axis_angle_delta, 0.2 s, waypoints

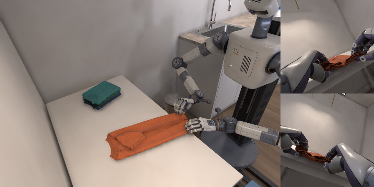R 502 -29 798, 79 41 -45, 50 -1 87, 1, tips 16 40 123, 21 57 125, 4 56 125, -13 52 122, -28 53 110. L 523 85 794, 72 -43 -54, -60 1 -80, 16, tips 16 -36 121, 21 -65 124, 4 -69 124, -12 -68 122, -27 -70 110. Base. Camera 995 636 1567, -27 -76 -59, -92 39 -8

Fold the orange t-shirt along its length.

right position: 0.0 0.0 0.0; gripper: 0.0; thumb: 0.1 1.3 -0.5; index: -0.1 -0.9 -0.3; middle: 0.0 -0.4 -0.2; ring: 0.0 -0.1 0.0; little: 0.0 0.0 0.0
left position: -0.2 0.0 0.1; rotation: 0.02 -1.00 0.00 1.1; gripper: 2.3; thumb: -0.1 0.5 0.2; index: 0.0 -0.1 0.2; middle: 0.0 0.0 0.1; ring: 0.0 0.4 0.0; little: 0.0 0.3 0.0
base: 0.0 0.0 0.0
